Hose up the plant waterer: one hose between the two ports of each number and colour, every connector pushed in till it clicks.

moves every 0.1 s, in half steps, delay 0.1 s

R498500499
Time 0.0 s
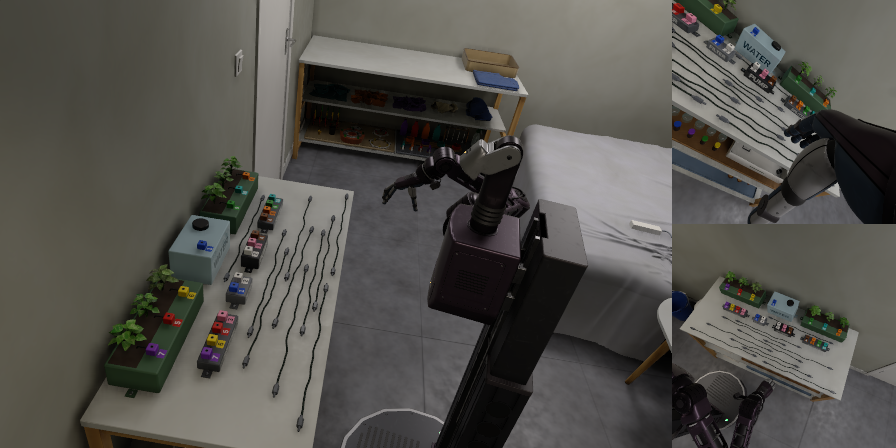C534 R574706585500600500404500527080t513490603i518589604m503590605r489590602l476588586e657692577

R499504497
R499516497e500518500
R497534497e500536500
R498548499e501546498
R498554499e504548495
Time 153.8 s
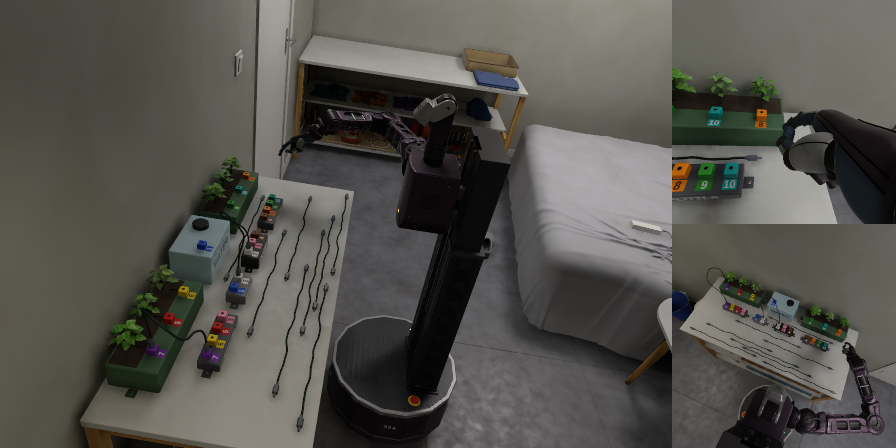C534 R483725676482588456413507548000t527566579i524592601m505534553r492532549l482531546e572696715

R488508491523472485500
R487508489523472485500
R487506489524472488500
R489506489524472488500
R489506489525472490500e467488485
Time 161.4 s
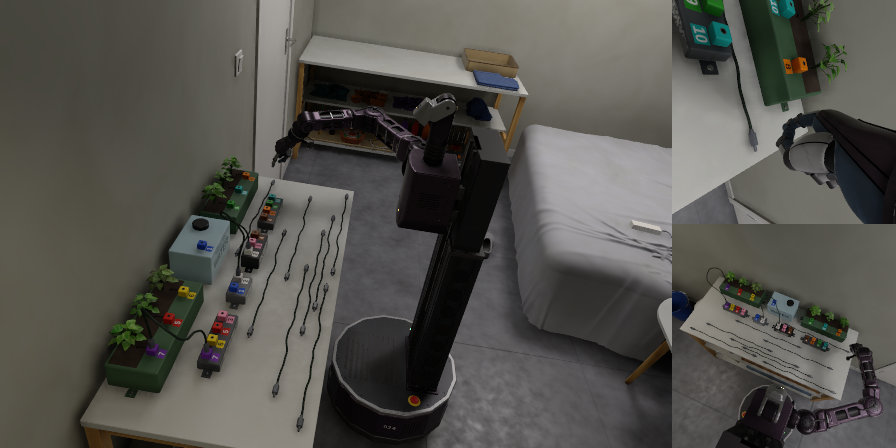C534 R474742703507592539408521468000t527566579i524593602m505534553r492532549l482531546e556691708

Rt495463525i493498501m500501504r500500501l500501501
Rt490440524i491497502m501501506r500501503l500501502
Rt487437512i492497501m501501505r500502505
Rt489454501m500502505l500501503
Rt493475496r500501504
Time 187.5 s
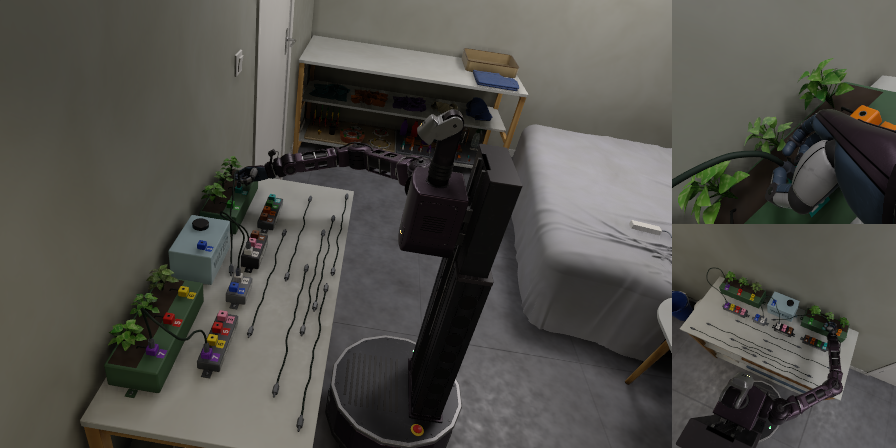C534 R435739648436529429432523570011t514523590i515556591m506536560r492534552l483532548e545710668

Rt500499500
R505496498r500500502l500500501
R512494507t500501500i500499500
R521490519
R531478531r500500501
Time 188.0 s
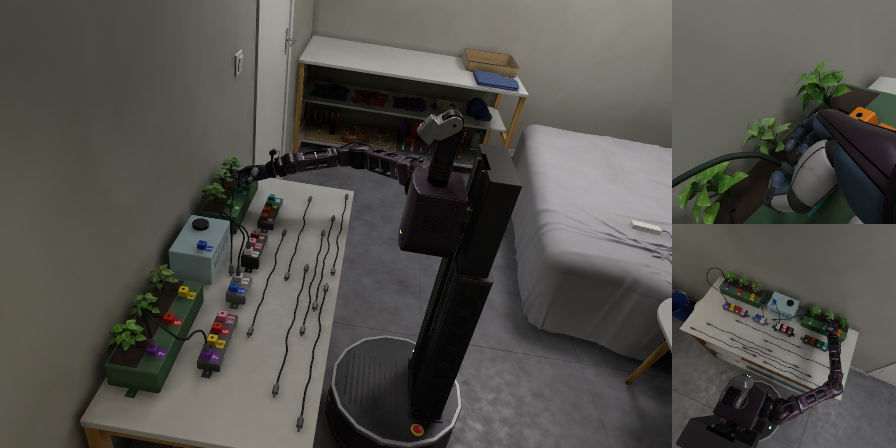C534 R436739649436529429432523570014t514520591i514558592m506536562r492534555l482532550e546710669

R541468537
R558458539501498498500
R571454534506494496500
R568464518513486488500
R558480499520478482500
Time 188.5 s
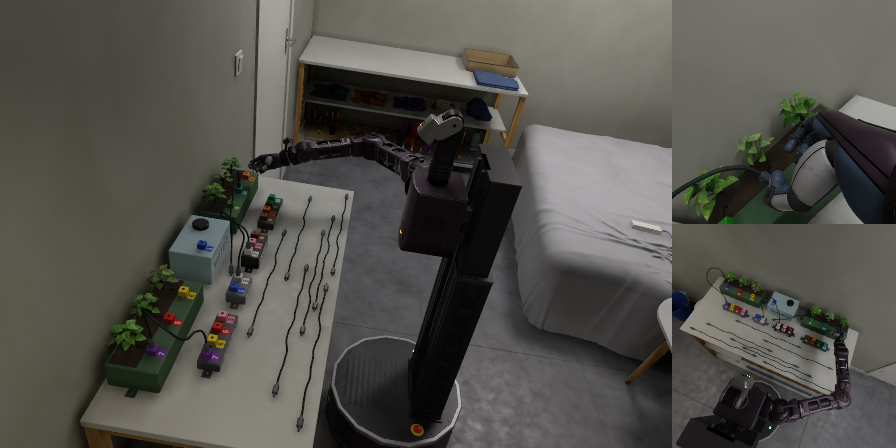C534 R449730659439532428431523569013t514521591i514558592m506536562r492534555l482532550e557704678

R551490485525474480500
R548494482526472482500
R548494482526472482500e518478509
R548496482526474482500e514476508
R548494482528474483500
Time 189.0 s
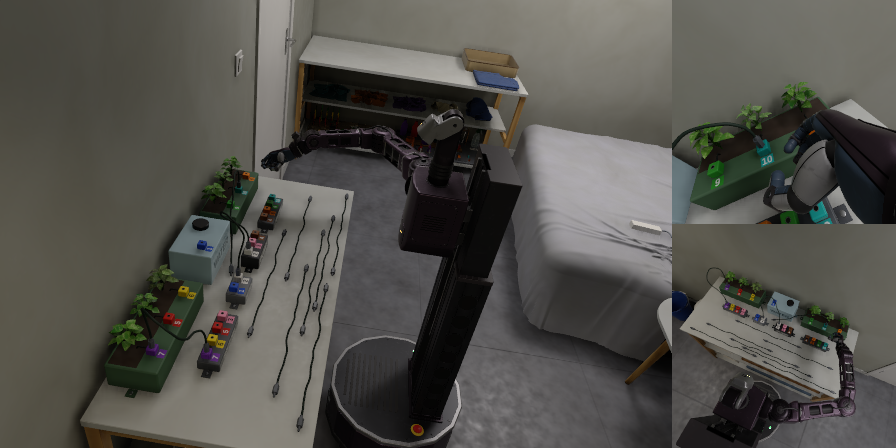C534 R461729657460554426422521558013t514521591i514558592m506536562r492534555l482532550e565698682

R550496481530474484500
R548496482529474486500
R548496482529474486500
R548494482529474486500
R548494482528476487500
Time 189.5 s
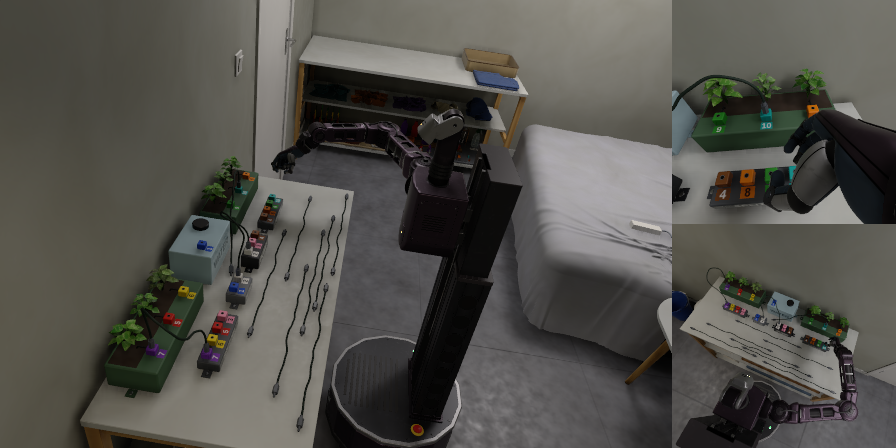C534 R474729653484576436413520545013t514521591i514558592m506536562r492534555l482532550e568694683

R539496483525480490500
R528498487517486494500
R516500493510492495500
hold
hold
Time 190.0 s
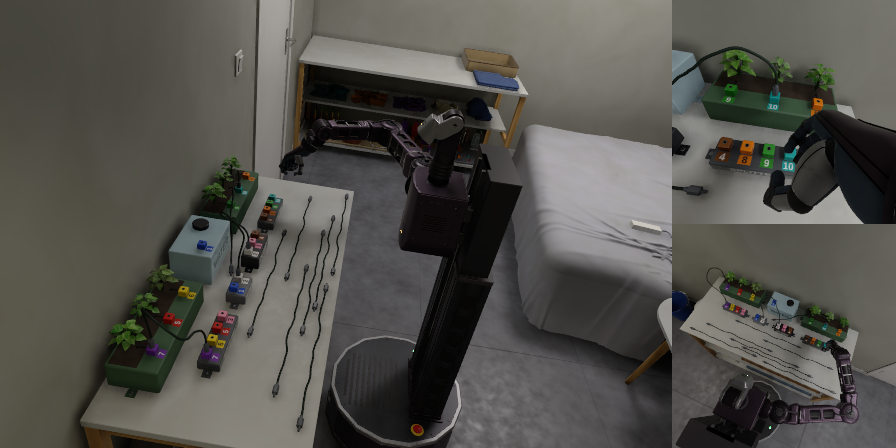C534 R483729650499587451408519535013t514521591i514558592m506536562r492534555l482532550e570692684

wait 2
B500500499
B500500490
B500500473
B501501455
B501502442
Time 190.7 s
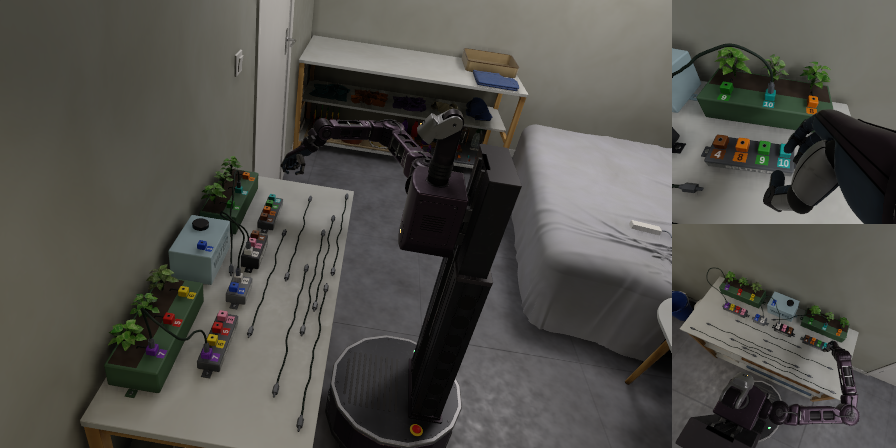C534 R486729654498587451409519538013t514521591i514558592m506536562r492534555l482532550e574692685

B501502436
B501502438
R501498496 B501501448
B500501463
B500500482
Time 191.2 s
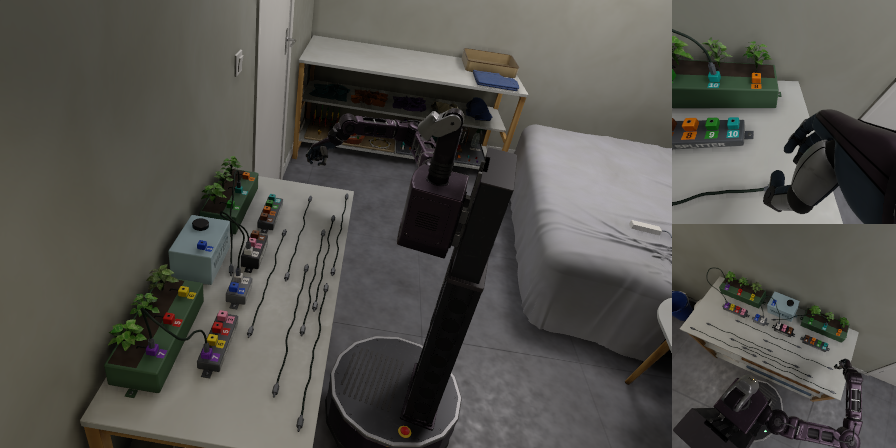C534 R506729677487587452419519556013t514521591i514558592m506536562r492534555l482532550e598692688

hold
hold
hold
hold
hold
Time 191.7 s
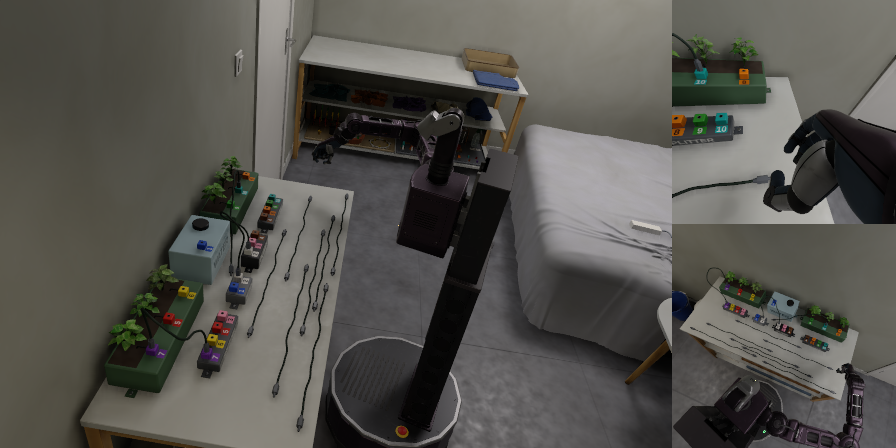C534 R510729680486587453421519559013t514521591i514558592m506536562r492534555l482532550e602692689

R495498490505494498500
R489496483511486494500
R481494471518478492500
R477494465521472489500
R476494463523468490500
R476494463525470490500
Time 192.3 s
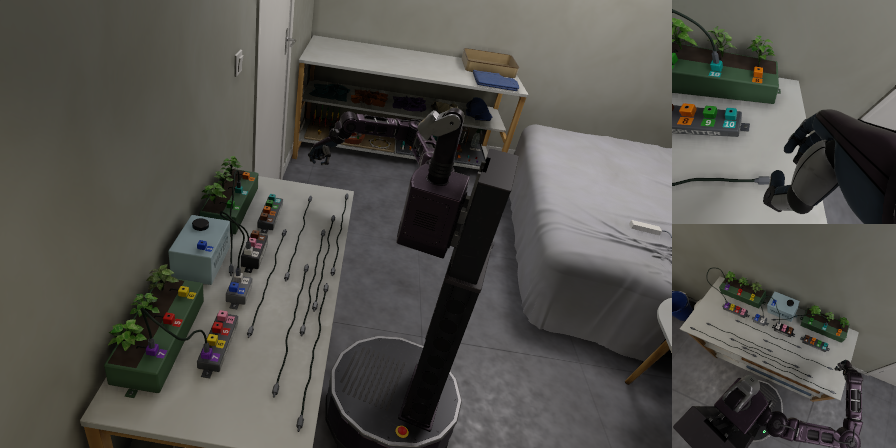C534 R507728676494591460416517551013t514521591i514558592m506536562r492534555l482532550e596691688

R477492461526470493500
R477494461526470493500
R476494463526468493500
R476494463527468496500
R477492461527470497500e458482486
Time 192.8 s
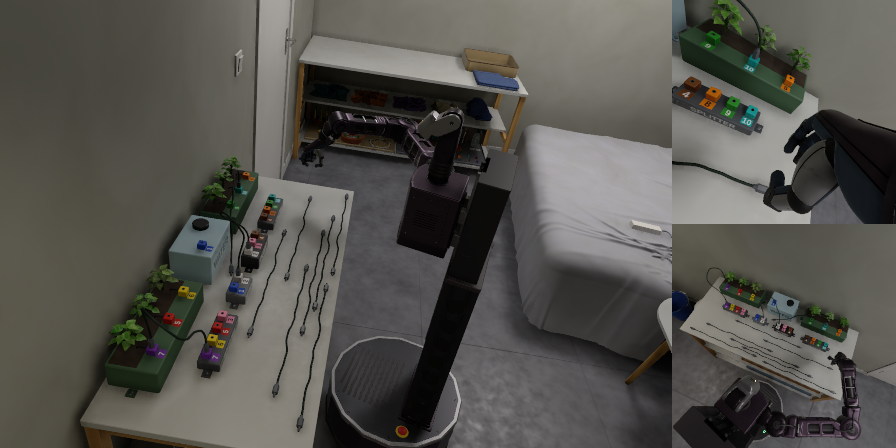C534 R501727667511598484405515528013t514521591i514558592m506536562r492534555l482532550e583688686

R478492462527470497500e465466484
R478492462528470500500
R478494462528470500500
R477494459527470502500
R477494461526470504500e469472481
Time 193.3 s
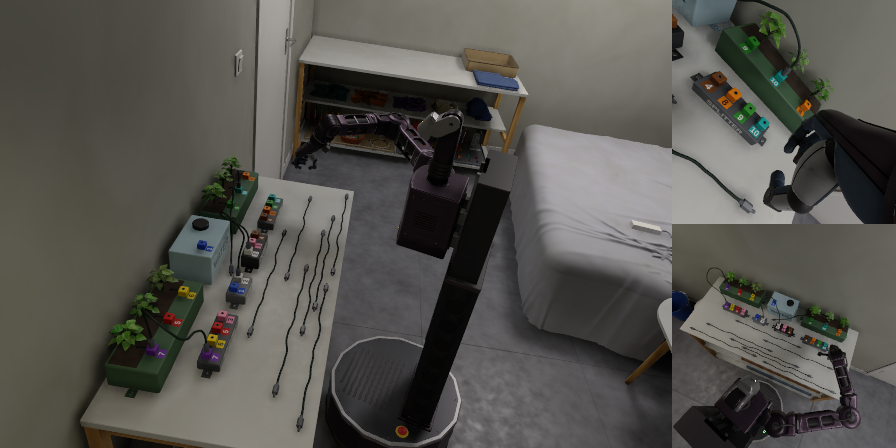C534 R495726659513598511401513505013t514521591i514558592m506536562r492534555l482532550e574683682

R478494462526470504500e474472484
R478492462528470506500e474480484
R477496461527470508500e472490483
R473494464527470508500
R472494466526472510500
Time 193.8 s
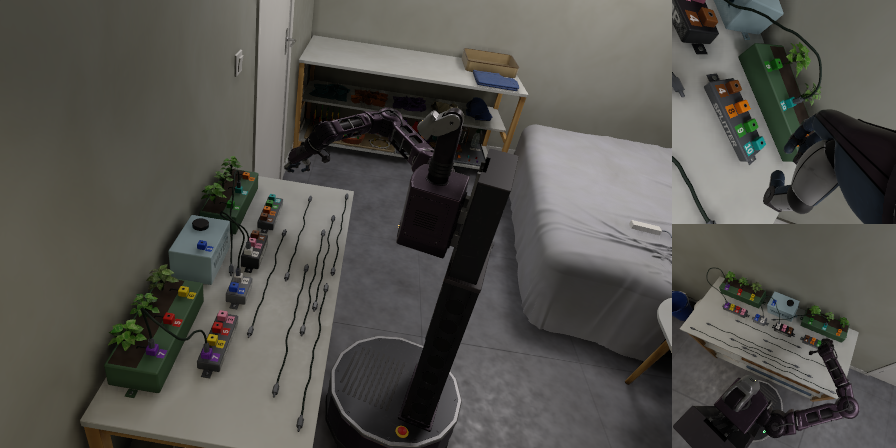C534 R489724651503593537402510482013t514521591i514558592m506536562r492534555l482532550e566678677

R472496468526472510500
R468496471525470512500
R467496474525470514500
R466498478524470516500
R462498481524470516500
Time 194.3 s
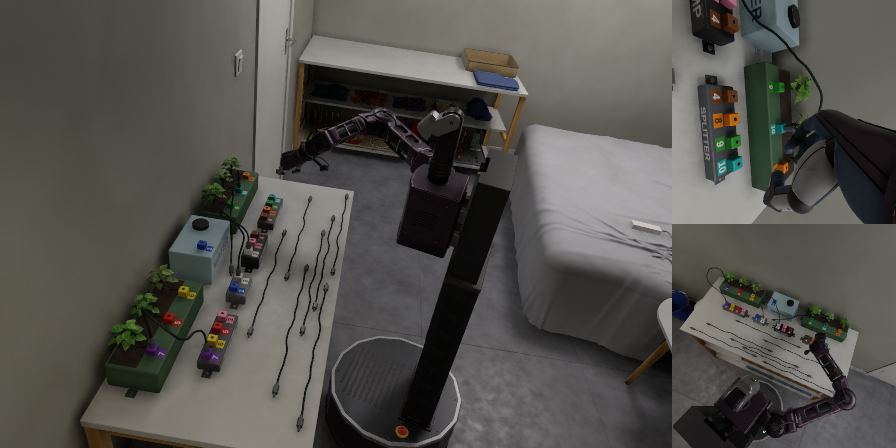C534 R480723644483582555409508459013t514521591i514558592m506536562r492534555l482532550e560677673

R460498487523472518500
R459500490521472519500
R460500493521470519500
R460500497520470521500
R461500500519470522500
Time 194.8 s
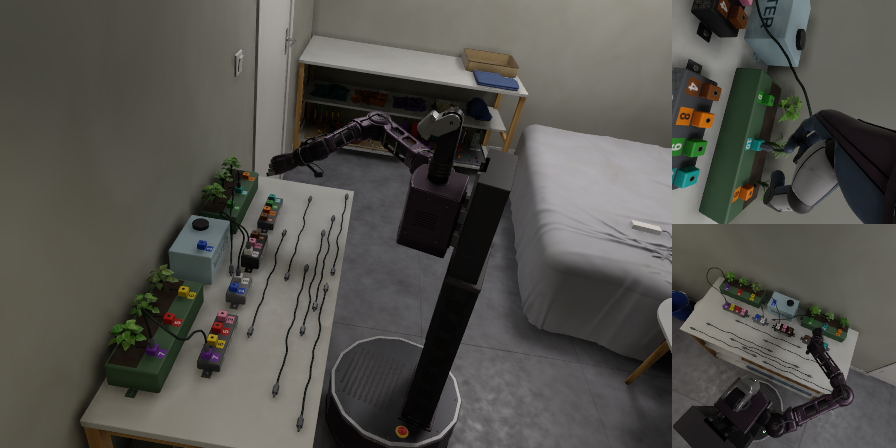C534 R469723641456566562421505439013t514521591i514558592m506536562r492534555l482532550e556680671

R461502500519472522500
R461502502517472524500
R459502501516470525500
R460502504516470525500
R458502503514472525500
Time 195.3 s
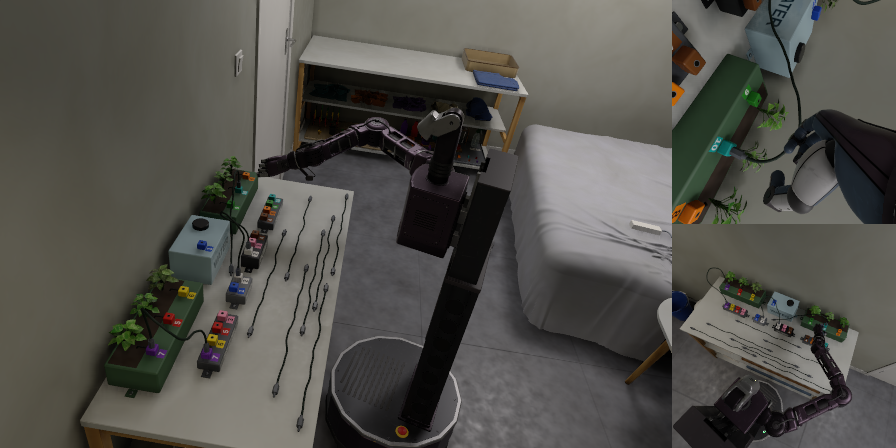C534 R458722642430545556439502421013t514521591i514558592m506536562r492534555l482532550e556687672

R455506504511474526500
R452512507510476523500
R446526518507486516500
R437536525
R436536520
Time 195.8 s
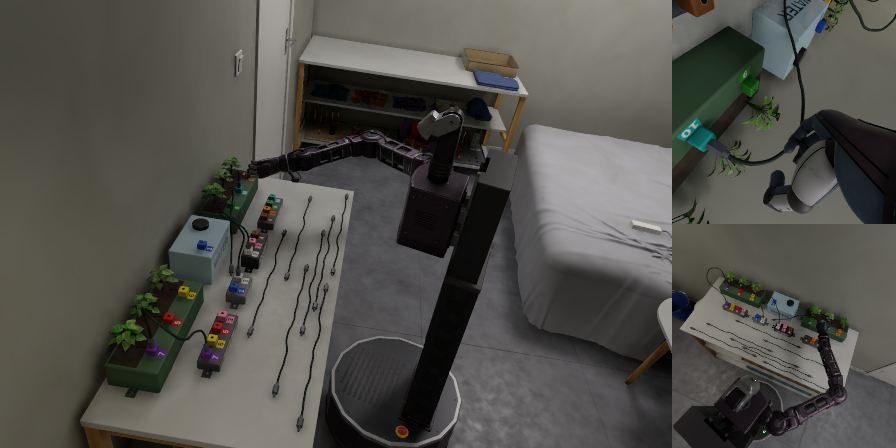C534 R445725644413525543456500410013t514521591i514558592m506536562r492534555l482532550e554699669

R444528513500500500500
R457516507
R469510503
R480504501
R487502499
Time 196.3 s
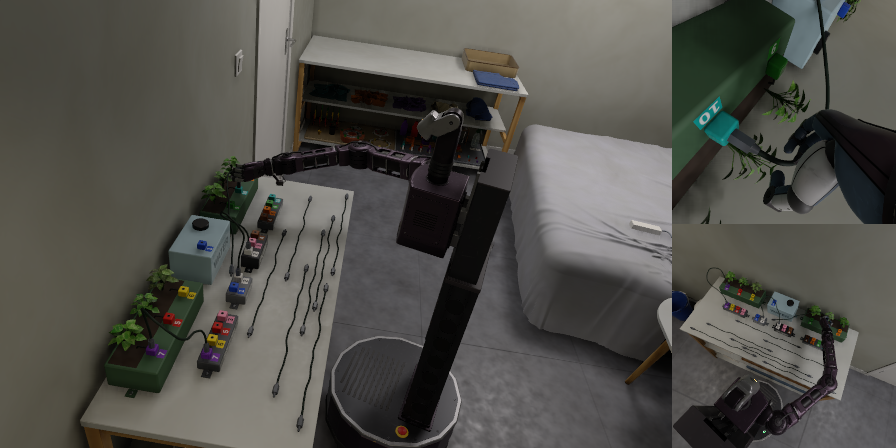C534 R432732648413524542456500410013t514521591i514558592m506536562r492534555l482532550e544705658

Rm499501501
hold
hold
hold
R499498497
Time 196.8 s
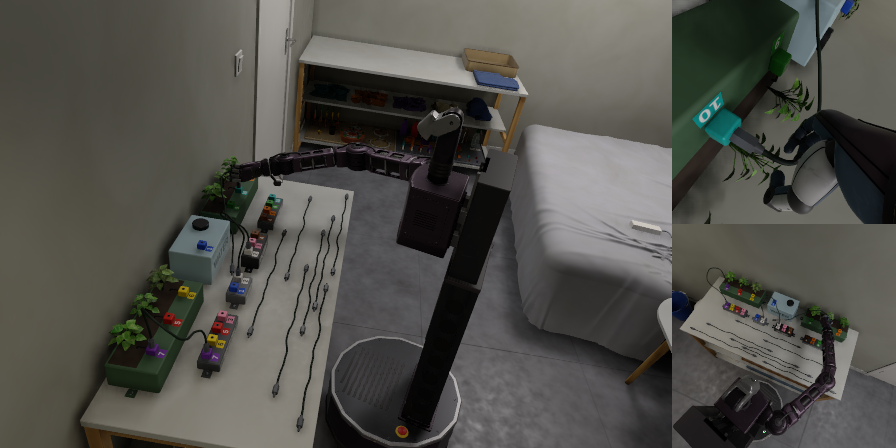C534 R430732648413524543456500410013t514521591i514558592m505537562r492534555l482532550e543705656

hold
hold
Rm501500501
Rt500505500i500495500
Ri501495500
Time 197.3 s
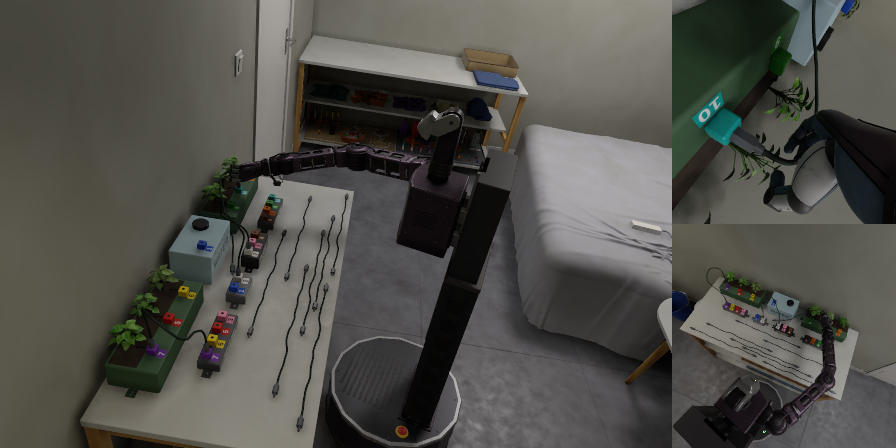C534 R430732648413524543456500410013t514521591i514558592m505537562r492534555l482532550e542705656

Ri501495500
Ri501495500
Ri500495500m499500500
Rt500501500i500495500
Rt500502500i500495500
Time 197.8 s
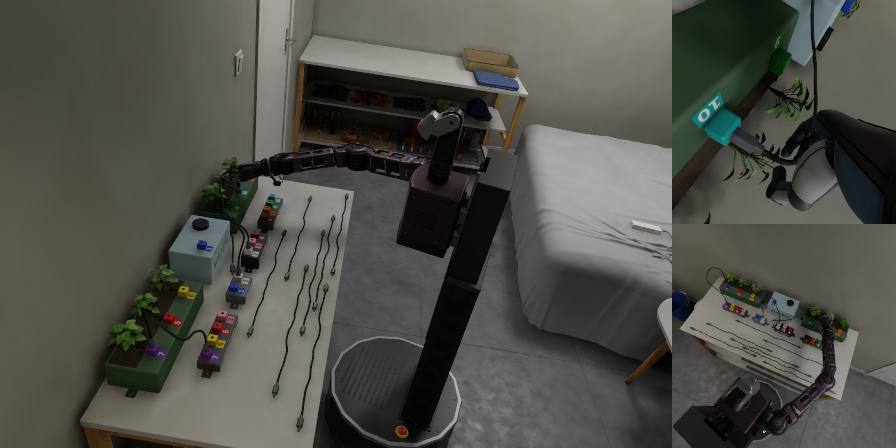C534 R430732648413524543456500410005t514526591i515551592m506537562r492534555l482532550e542705656

Rt500503500i501495500
Rt500504500i501495500
Rt500504500i501495499m500500501
Rt500504500i500495499
Rt500504499i500495498
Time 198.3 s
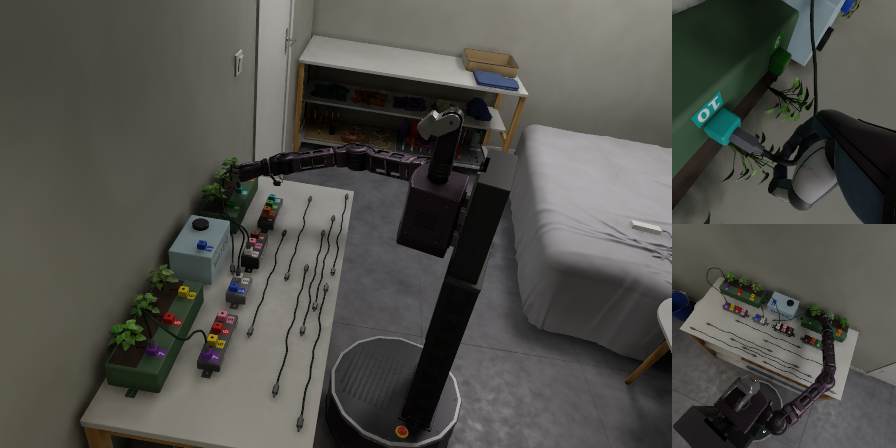C534 R430732648413524543456500410000t514530591i516544592m505536562r492534555l482532550e542705656

Rt500505499
Rt500505499
hold
Rt501506499
R501498498
R504482500500504500500t501506499
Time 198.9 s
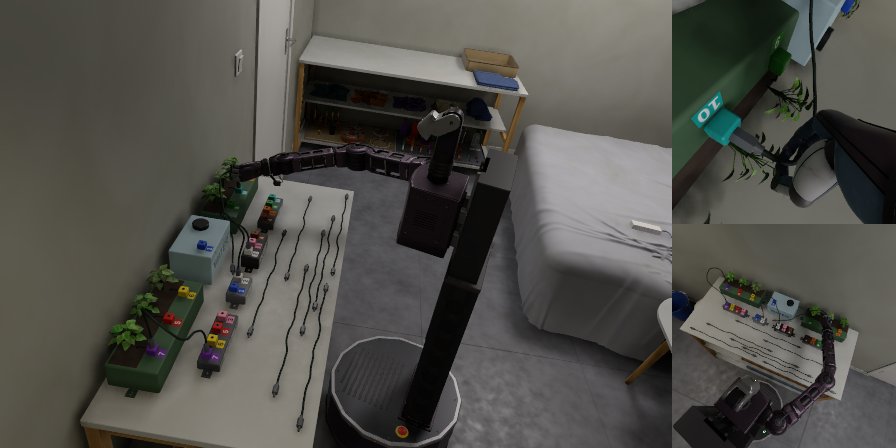C534 R430732648413524543456500410000t514533592i516542592m505536562r492534555l482532550e542705656

R509462504499512497500t501507498
R516438508499518497500i500499499
R520424510497524497500t501504497i501496497
R524414509497526497500t502507495i502493495m500500498r500500498l500501498
R527408508497526497500t502510493i502490493m500500497l501500498
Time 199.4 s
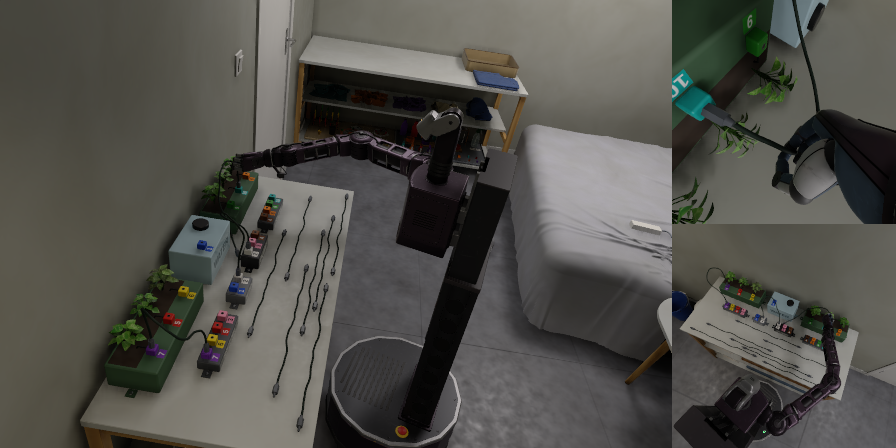C534 R433721651420527554444500417000t514535592i516543593m505536562r492534555l482532550e544695660

R532406512496526494500i502490493r500500497l501500498
R539412515494524493500m500500497l501500498
R547414518492520493500i502490493m501500497r499500498l500500498
R550432519491518490500r499500498l500500498e535426509
R551438524491514490500m500500497r500500498l500500498e541430511
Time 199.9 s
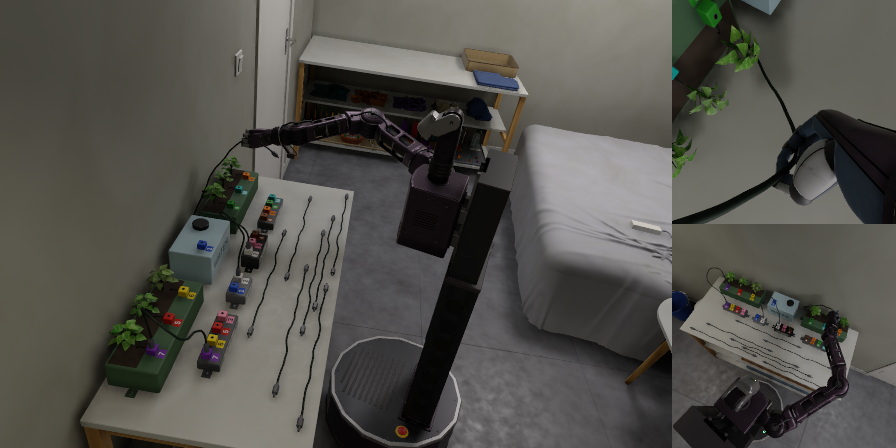C534 R443699656433533567429500430000t514535591i516543592m505536557r492534552l483533547e549675663

R555444524489512489500r500500498e546438514
R561442526489510489500r500500498l500500498
R563444525488510491500m500501498r500500498l500501498
R565448525488512491500r500501498
R565456525487516489500
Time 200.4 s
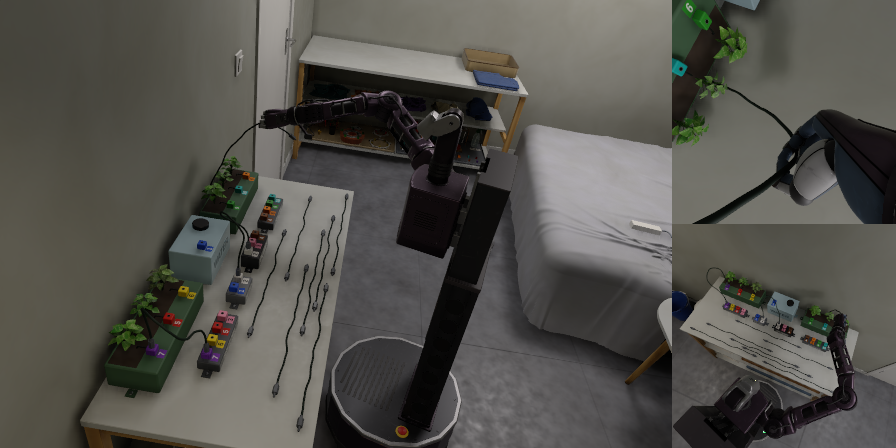C534 R458685663443544570422499437000t514535591i516543592m505537554r492534549l482533544e562660667

R565470527485520488500m500501499r500501499l500501499
R561488526485522490500r500501499
R555506524487524490500
R550518521486526492500l500501500e524492509
R543528517488528493500r499501499
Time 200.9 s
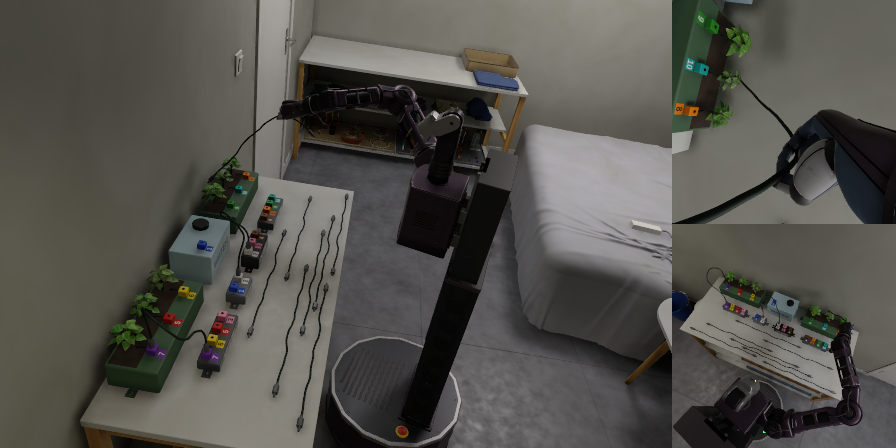C534 R473682670461557572412500452000t514535591i516543592m505538553r492535547l482535543e573654671

R539534515487528495500
R537538514487528495500
R537540516487528495500
R537540516487528495500
R537540516486528497500
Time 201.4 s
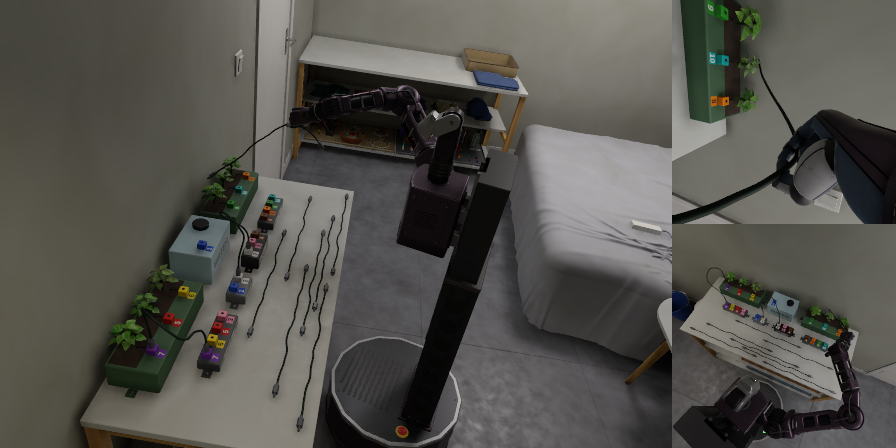C534 R484692675481567572403500475000t514535591i516543592m505538553r491536547l482535543e576655673

R537540514488526498500
R535542514488528498500
R532540512488528498500
R530538512485528499500e504510506
R526538510485526501500e504510506
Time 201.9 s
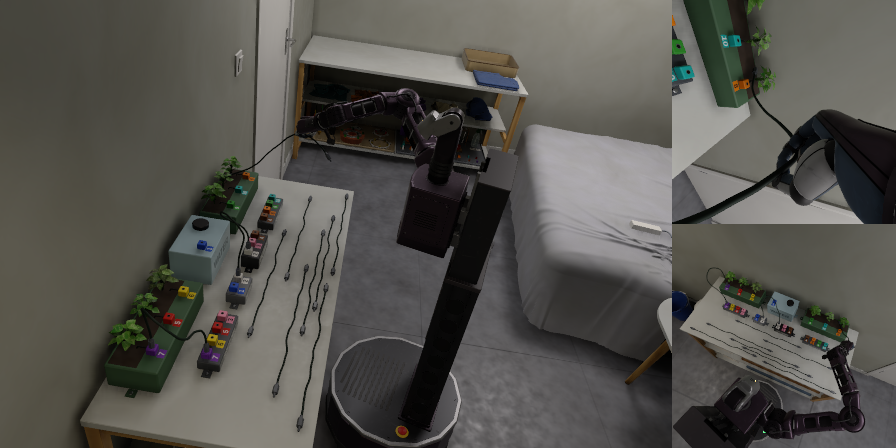C534 R493703679499575566400500499000t514535591i516543592m505538553r491536547l482535543e578659676

R522538509487526501500e500510504
R521538508487528501500
R517536506487526501500
R515534506486526503500
R514534503488526504500
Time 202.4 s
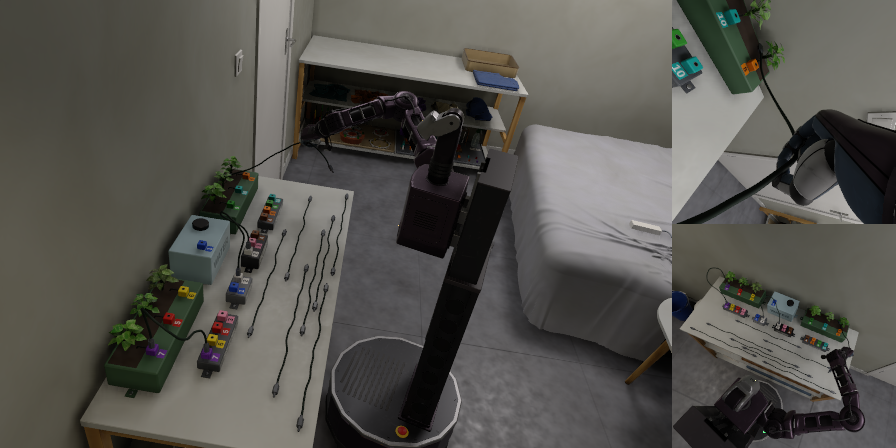C534 R498712681511582556402500520000t514535591i516543592m505538553r491536547l482535543e578662677

R512534502488528504500
R510536502487528506500
R508534501487526506500
R508534501487526506500
R506534500487526506500
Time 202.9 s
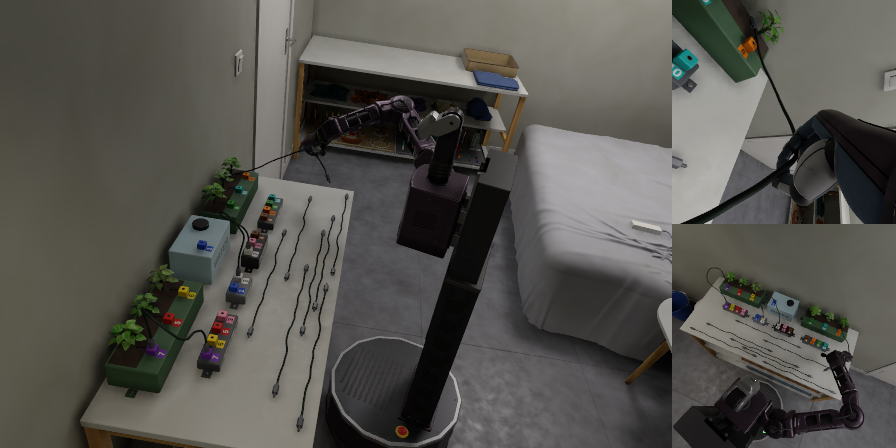C534 R502723682520589541410500544000t514535591i516543592m505538553r491536547l482535543e576666678

R507534498488526508500e491512501
R507534498488526508500
R507532498488526508500
R504534500488526508500
R506534500489526511500
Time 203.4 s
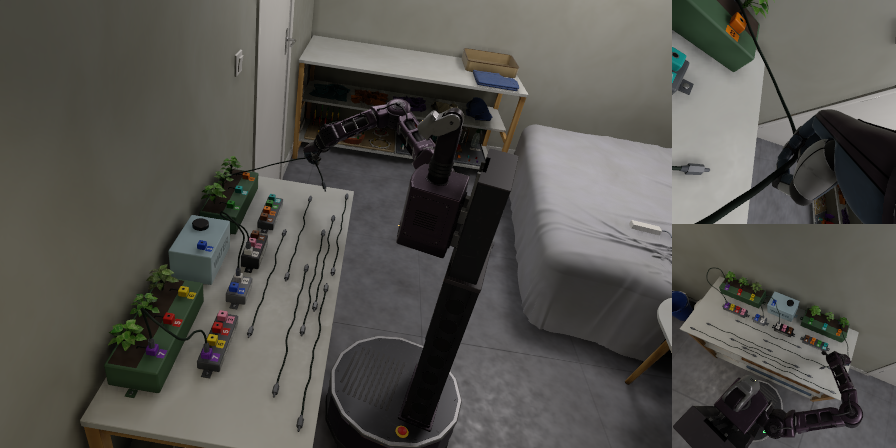C534 R503732682521594525423500564000t514535591i516543592m505538553r491536547l482535543e573670679

R506534500491526512500
R506532500491526512500
R506534500492528510500
R506534500491528512500
R507534498491526512500
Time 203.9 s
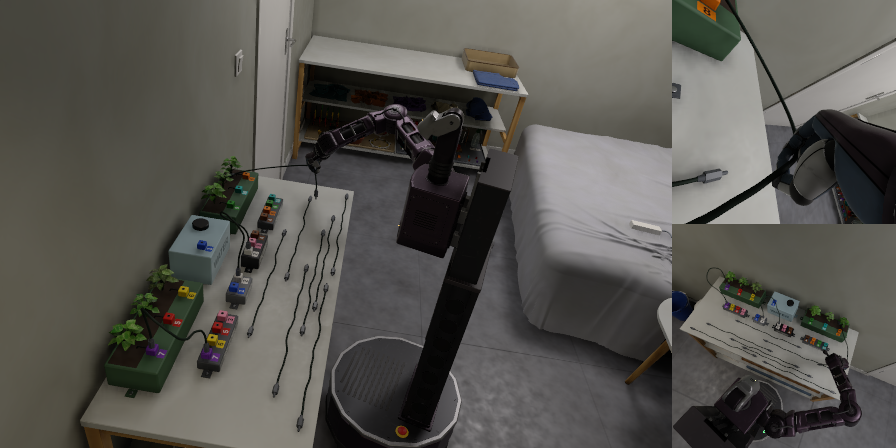C534 R504741682517598513440500580000t514535591i516543592m505538553r491536547l482535543e572675680

R507534498491526512500e497514501
R505528498494522510500
R505522498496518509500
R504516500497514507500
R503510499
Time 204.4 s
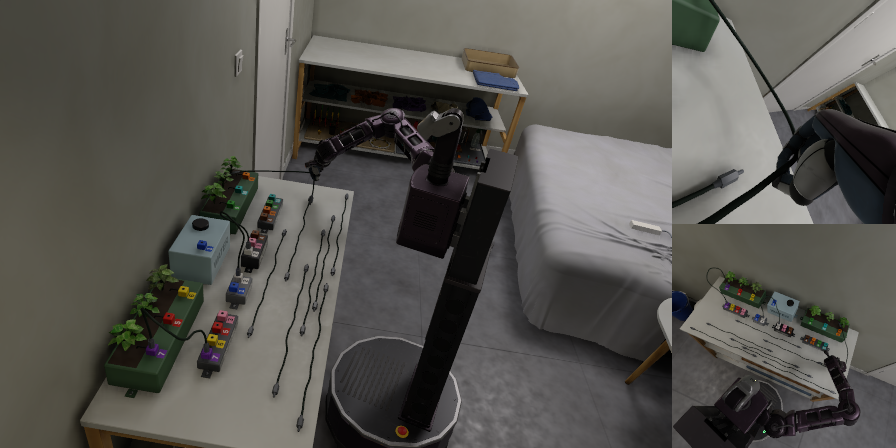C534 R505748682509599505457500590000t514535591i516543592m505538553r491536547l482535543e571679680

R501504498499504502500
hold
hold
hold
hold
